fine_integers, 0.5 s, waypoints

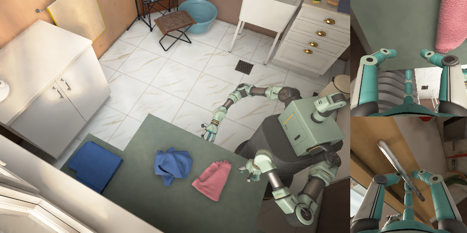R 562 -144 717, 60 72 -34, -78 42 -47, 16, tips 0 -16 147, 14 8 147, -15 8 147. L 404 156 908, 1 0 -100, 97 -26 1, 59, tips 0 37 147, 32 -18 147, -32 -19 146. Base. Camera 906 403 2183, -10 -48 -87, -98 21 0
56200,-14397,71660,-12403,14754,2372,1602,0,-1564,14710,1376,780,14683,-1452,800,14677,40412,15556,90767,24907,19086,93,5856,0,3749,14653,3230,-1837,14654,-3216,-1866,14646,0,0,0

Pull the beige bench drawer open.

56184,-14399,71628,-12463,14886,2389,0,0,-430,14698,458,234,14703,-530,325,14695,40402,15564,90766,24907,19084,91,5884,0,3763,14652,3255,-1839,14653,-3140,-1799,14639,-7,20,-4
